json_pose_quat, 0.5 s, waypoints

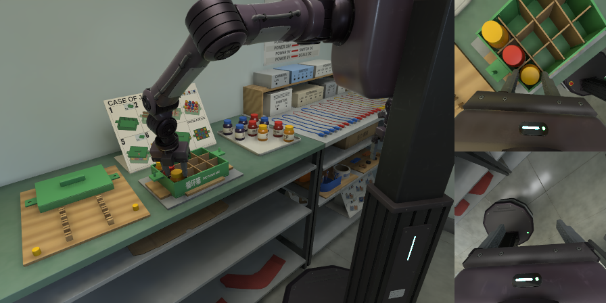R 285 -244 805, 0 0 -100, 0 -100 0, 110. L 178 601 887, 34 -8 -94, -25 -97 -1, 49. Base. Camera -658 542 1349, 89 -12 -43, -15 -99 -4
{"right": {"position": [0.285, -0.244, 0.805], "rotation": [0.001, 1.000, 0.000, -0.001], "gripper": 0.110}, "left": {"position": [0.178, 0.601, 0.887], "rotation": [0.020, 0.976, -0.127, 0.176], "gripper": 0.049}, "base": [0.000, 0.000, 0.000]}

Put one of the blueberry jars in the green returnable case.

{"right": {"position": [0.285, -0.245, 0.805]}, "left": {"position": [0.183, 0.598, 0.928]}}
